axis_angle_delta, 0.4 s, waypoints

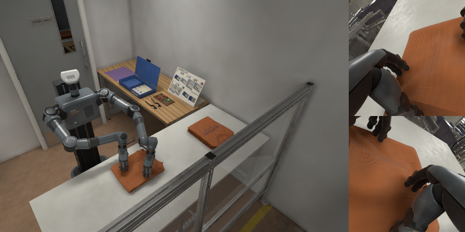R 592 74 844, -1 1 -100, 82 -57 -1, 83, tips 17 -3 124, 28 96 125, 6 96 124, -17 96 121. L 744 161 846, 0 0 -100, -64 77 0, 83, tips 16 3 123, 28 -96 125, 6 -96 124, -17 -97 121. Base. Camera 1685 -452 2195, -59 54 -60, 66 75 2

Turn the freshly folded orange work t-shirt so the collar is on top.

right position: -0.1 0.0 -1.0; gripper: 8.3; thumb: 0.0 0.0 0.0; index: 0.0 0.0 0.0; middle: 0.0 0.0 0.0; ring: 0.0 0.0 0.0
left position: 0.0 -0.1 -1.1; gripper: 8.3; thumb: 0.0 0.0 0.0; index: 0.0 -0.1 0.0; middle: 0.0 0.0 0.0; ring: 0.0 0.0 0.0
base: 0.0 0.0 0.0
